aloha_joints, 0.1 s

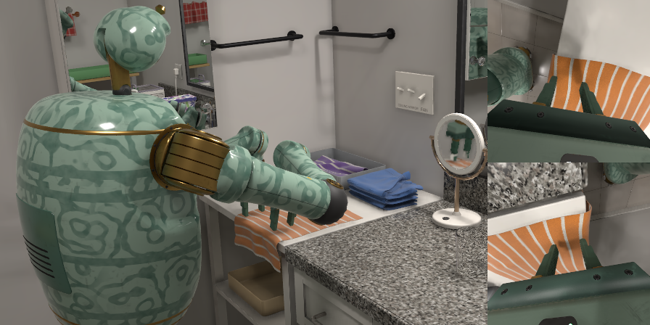R joints 68 14 -72 83 93 -94 13, 506 24 891, 7 31 -95, -98 20 -1, 42. L joints 54 17 -44 85 93 -145 -3, 532 170 887, 5 12 -99, 98 -18 3, 44. Torso joints 334. Base. Camera -528 -1093 1508, 61 74 -28, 76 -65 -7
[0.939, 0.305, -0.766, 1.480, 1.631, -2.522, -0.060, 0.40, 1.183, 0.236, -1.248, 1.455, 1.620, -1.633, 0.220, 0.38, 0.334, 0.000, 0.000, 0.000]

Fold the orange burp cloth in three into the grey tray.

[0.948, 0.294, -0.771, 1.444, 1.638, -2.528, -0.093, 0.40, 1.176, 0.235, -1.247, 1.447, 1.612, -1.623, 0.209, 0.38, 0.334, 0.000, 0.000, 0.000]
